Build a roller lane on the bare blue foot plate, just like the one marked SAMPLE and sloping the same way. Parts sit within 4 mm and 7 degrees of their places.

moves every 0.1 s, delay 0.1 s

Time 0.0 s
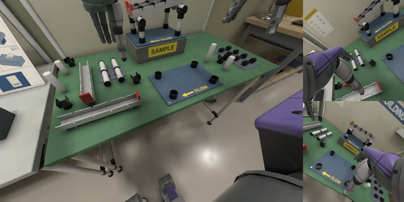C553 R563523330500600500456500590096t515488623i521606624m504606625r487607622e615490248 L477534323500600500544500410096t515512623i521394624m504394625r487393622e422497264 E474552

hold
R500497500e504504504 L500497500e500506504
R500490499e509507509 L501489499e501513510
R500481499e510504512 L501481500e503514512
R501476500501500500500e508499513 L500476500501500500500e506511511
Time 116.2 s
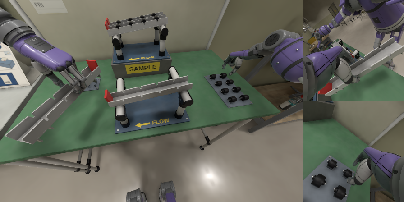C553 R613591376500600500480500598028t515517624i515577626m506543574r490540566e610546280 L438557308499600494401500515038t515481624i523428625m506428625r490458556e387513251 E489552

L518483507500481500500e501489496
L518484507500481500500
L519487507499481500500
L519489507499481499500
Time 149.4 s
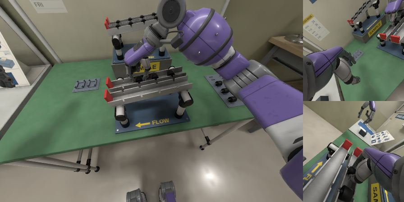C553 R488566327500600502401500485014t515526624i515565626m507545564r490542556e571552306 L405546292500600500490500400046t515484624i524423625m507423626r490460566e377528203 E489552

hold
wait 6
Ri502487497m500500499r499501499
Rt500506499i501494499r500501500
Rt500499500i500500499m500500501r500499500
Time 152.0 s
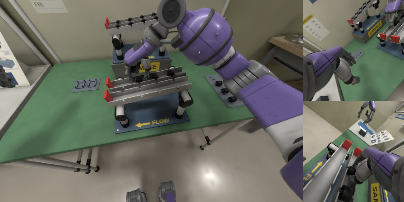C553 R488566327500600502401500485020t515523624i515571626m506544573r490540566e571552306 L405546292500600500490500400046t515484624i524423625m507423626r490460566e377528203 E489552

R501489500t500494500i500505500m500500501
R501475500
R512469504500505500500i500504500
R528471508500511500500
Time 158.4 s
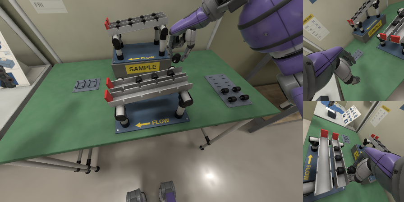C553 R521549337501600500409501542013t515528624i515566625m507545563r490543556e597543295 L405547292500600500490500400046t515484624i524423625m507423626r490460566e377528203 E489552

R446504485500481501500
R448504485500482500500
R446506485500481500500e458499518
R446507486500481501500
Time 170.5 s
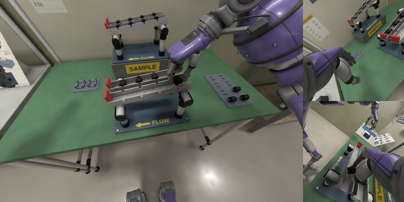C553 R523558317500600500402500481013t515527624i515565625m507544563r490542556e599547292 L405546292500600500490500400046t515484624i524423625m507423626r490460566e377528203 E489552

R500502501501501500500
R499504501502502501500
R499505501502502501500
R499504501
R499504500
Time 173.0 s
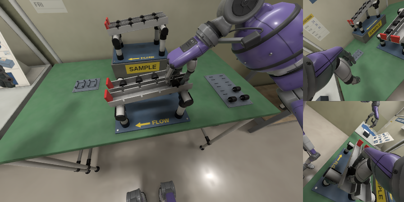C553 R523561317499600502401500483021t515522624i515572626m507544569r490541561e600549290 L405546292500600500490500400046t515484624i524423625m507423626r490460566e377528203 E489552

R527479509500513500500
R537489511500517499500
R540496512500518500500
R539500512500518500500m500500501e527487469
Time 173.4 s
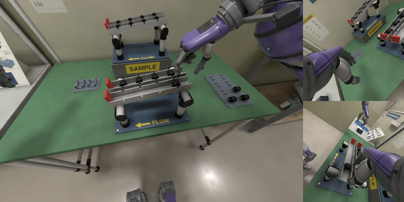C553 R533552321500600502400500500028t515517624i515576626m507543573r490540566e606543286 L405546292500600500490500400046t515484624i524423625m507423626r490460566e377528203 E489552

R539501512500519500500
R539505512500518500500
R539511512499518500500
R539515512500518500500
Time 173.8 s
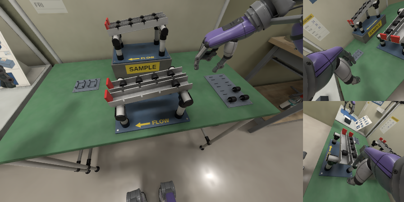C553 R550553326500600502404500528028t515517624i515576626m507543574r490540566e617538272 L405547292500600500490500400046t515484624i524423625m507423626r490460566e377528203 E489552

R538519512500518499500
R539521512500518499500
R539522512500518500500
R539522512500518500500
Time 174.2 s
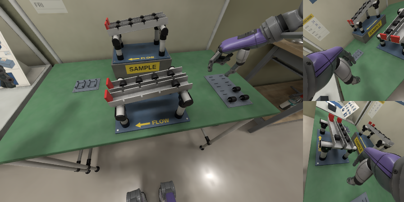C553 R567561331501600501415500553028t515517624i515576626m507543574r490540566e624529258 L405547292500600500490500400046t515484624i524423625m507423626r490460566e377528203 E489552

R540522512500519500500
R540522513500519500500
R540522512500519500500
R539522512500519500500
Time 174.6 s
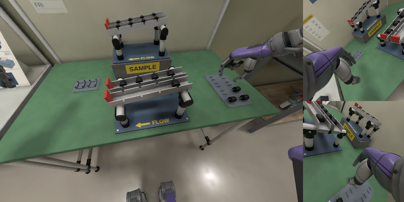C553 R584570337500600500433500574028t515517624i515576626m507543574r490540566e625521251 L405547292500600500490500400046t515484624i524423625m507423626r490460566e377528203 E489552

R539522512501518499500
R539522512501518499500
R539522512500518500500
R537522512500518500500
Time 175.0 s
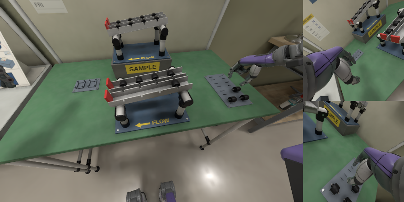C553 R602580342500600500456500590028t515517624i515576626m507543574r490540566e625519249 L405547292500600500490500400046t515484624i524423625m507423626r490460566e377528203 E489552

R534522511500517500500
R526519508500512500500
R516515505500507499500
R507508502500504499500
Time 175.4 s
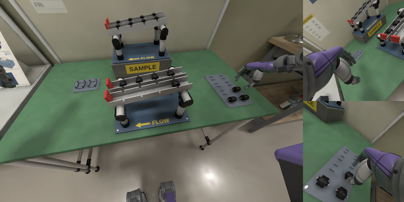C553 R616589346499600500478500598028t515517624i515576626m507543574r490540566e625522252 L405547292500600500490500400046t515484624i524423625m507423626r490460566e377528203 E489552

hold
hold
hold
hold
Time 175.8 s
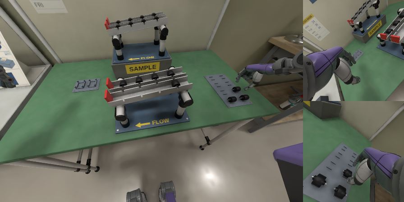C553 R618591347500600500481500598028t515517624i515576626m507543574r490540566e625523252 L405547292500600500490500400046t515484624i524423625m507423626r490460566e377528203 E489552

R500506500t500505500i500494500
R500512500
R500517500t500505500i500494500
R500517500t500505500i500494500
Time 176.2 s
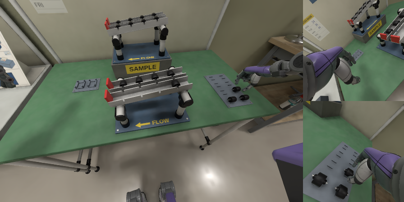C553 R618595347500600500481500598021t515521624i515571626m507543574r490540566e625524253 L405547292500600500490500400046t515484624i524423625m507423626r490460566e377528203 E489552

R500514500t500504500i500494500
R500509500t500504500i500494500
R500505500500501500500t500505500i500499500
Rt500505500
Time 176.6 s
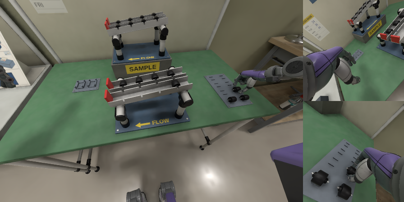C553 R618600347500600500481500598015t515526625i515567626m507543574r490540566e625527254 L405547292500600500490500400046t515484624i524423625m507423626r490460566e377528203 E489552

Rt500503499i500493498
Rt501507498i502487497m500500498r500500499
Rt501512496i502483495m500500497r500500497
Rm500500497
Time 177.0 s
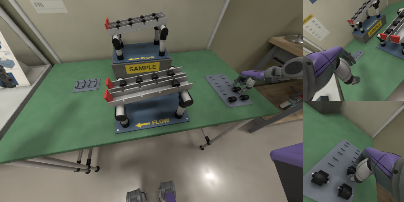C553 R618600347500600500482500598013t515527624i515565626m507544573r490540565e625527254 L405547292500600500490500400046t515484624i524423625m507423626r490460566e377528203 E489552

Rt501513497m500500497r500500497
Rm500500497r500500497
R500498499m500500497
R497486499500498500500m500500497r500501497
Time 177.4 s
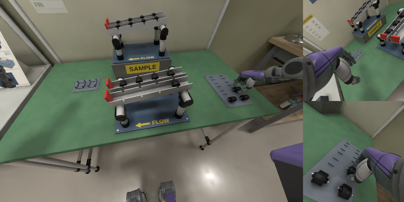C553 R618600347500600500482500598013t515527624i515565626m507544569r490540561e625527254 L405547292500600500490500400046t515484624i524423625m507423626r490460566e377528203 E489552

R491473497500496500500
R477467493500491500500i502486496m500500497r500501497
R463468489500485500500e501488491
R455469487500481501500m500500497r500501498e501493492
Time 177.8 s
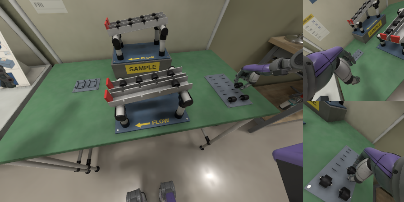C553 R611589345500600500472500596013t515526624i515564625m507544566r490542557e625522252 L405547292500600500490500400046t515484624i524423625m507423626r490460566e377528203 E489552

R453472486500481501500
R453473486500481500500
R452472486500480500500m499501499r500501499
R453473487499480501500
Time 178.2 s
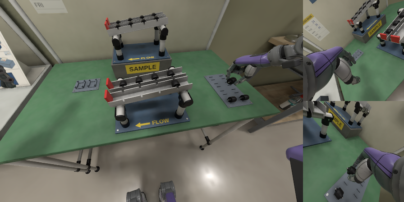C553 R591577339501600501447500585013t515526624i515564625m507544564r490542556e626519249 L405547292500600500490500400046t515484624i524423625m507423626r490460566e377528203 E489552

R452472487499480501500
R452472486499480501500
R452472486500481501500
R453473486500481501500
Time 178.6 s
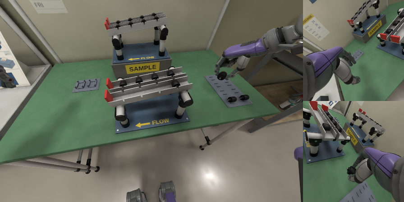C553 R570565333500600500424500565014t515526624i515564625m506545563r490543555e625524253 L405547292500600500490500400046t515484624i524423625m507423626r490460566e377528203 E489552

R453473486499480500500
R452474487499480500500
R452477487500480500500e474523546
R452484486500481500500
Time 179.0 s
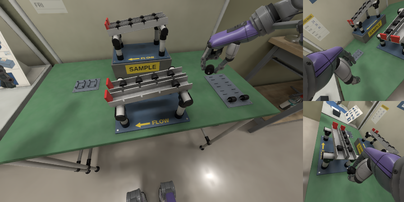C553 R550553327500600500409500540014t515526624i515564625m506545563r490543555e619538269 L404547292500600500490500400046t515484624i524423625m507423626r490460566e377528203 E489552

R453491486499481500500
R452497486499480501500
R453499486500480501500
R453501486500481500500
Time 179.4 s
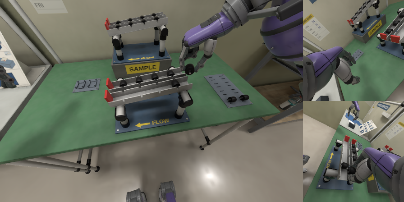C553 R529550321500600500401500512014t515526624i515564625m506545563r490543555e606544287 L405547292500600500490500400046t515484624i524423625m507423626r490460566e377528203 E489552

R454503486500482500500
R459512488499484501500
R467522490499486501500
R480524494500491501500
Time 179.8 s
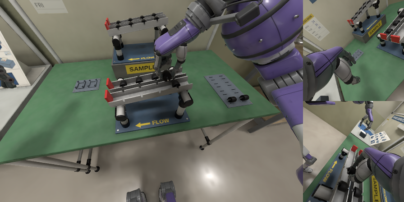C553 R511554315500600500401500486014t515526624i515564625m506545563r490543555e591547299 L405547292500600500490500400046t515484624i524423625m507423626r490460566e377528203 E489552

R493519498
R499510499
R501504500
hold
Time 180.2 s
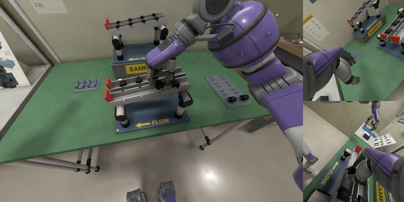C553 R507560314500600500402500481014t515526624i515564625m506545563r490543555e587552299 L404547292500600500490500400046t515484624i524423625m507423626r490460566e377528203 E489552

R500500500
hold
R499501501501501500500
R499503501501502500500
R499505501501502500500
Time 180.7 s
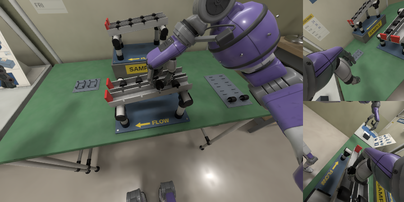C553 R507561314500600501402500482014t515526624i515564625m506545563r490543555e587552299 L404547292500600500490500400046t515484624i524423625m507423626r490460566e377528203 E489552

R499505501e504499499
R500505500
R500504500
R500505500
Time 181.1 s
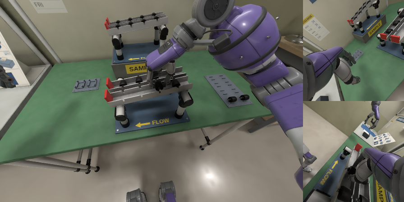C553 R507562314500600501401500483014t515526624i515564625m506545563r490543555e589552298 L405546292500600500490500400046t515484624i524423625m507423626r490460566e377528203 E489552

R500505500
R500505500
R500505500
hold
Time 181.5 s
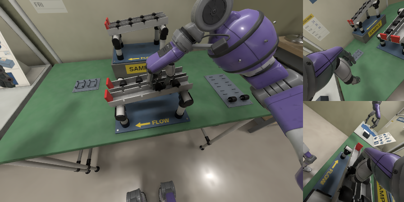C553 R507564314500600501401500483014t515526624i515564625m506545563r490543555e589553297 L405546292500600500490500400046t515484624i524423625m507423626r490460566e377528203 E489552

hold
hold
R500500500t501511498i501490498
Rt500504499i500497499
Rt500499500i500501500
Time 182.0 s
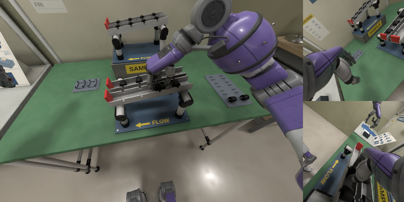C553 R507565314500600501401500483014t515526624i515565626m506545563r490543555e589553297 L405546292500600500490500400046t515484624i524423625m507423626r490460566e377528203 E489552

R500500500t500498500
Rt500498500i500501500
Rt500498500i500502500
Rt500497500i500504500
Rt500498500m500500501r500499501
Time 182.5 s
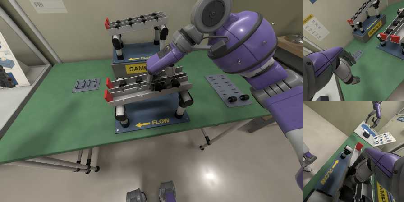C553 R507565314500600501401500483018t514523624i515568626m506545563r490543555e589553297 L405546292500600500490500400046t515484624i524423625m507423626r490460566e377528203 E489552

Rm500499505r500499505
Rt500501500m500498507r500498508
Rt501501500m500499507r500498507
Rm500499504r500499505
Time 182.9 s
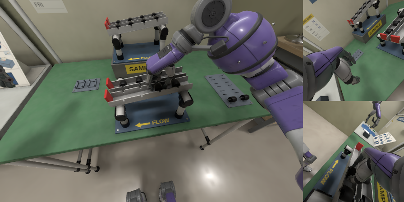C553 R507565314500600501401500483020t514522624i515571626m506543569r490541562e589553297 L405546292500600500490500400046t515484624i524423625m507423626r490460566e377528203 E489552

R500494500t500497500i500503500m500500502
R500481500t500495500i500505500m500500502r500500502
R506472501500503500500t500495500
R520471503500508500500m500501502
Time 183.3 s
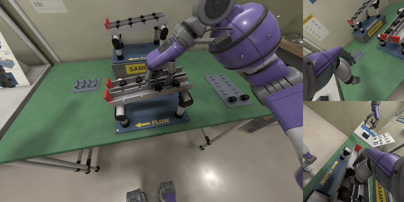C553 R507560314500600501401500484025t515519624i515575626m506543572r490540566e589552298 L405546292500600500490500400046t515484624i524423625m507423626r490460566e377528203 E489552

R535478505500513500500
R544487507500517500500
R548496508500519500500m500500501
R548500507499519500500
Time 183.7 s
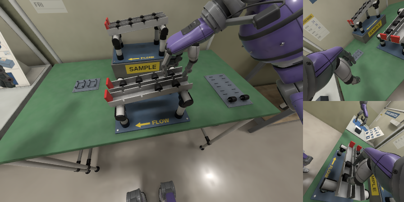C553 R522552317500600502400500505028t515517624i515576626m506543574r490540566e598546293 L405546292500600500490500400046t515484624i524423625m507423626r490460566e377528203 E489552

R548500507499519500500
R549500508500519499500
R549502508500519499500
R547507507500518500500
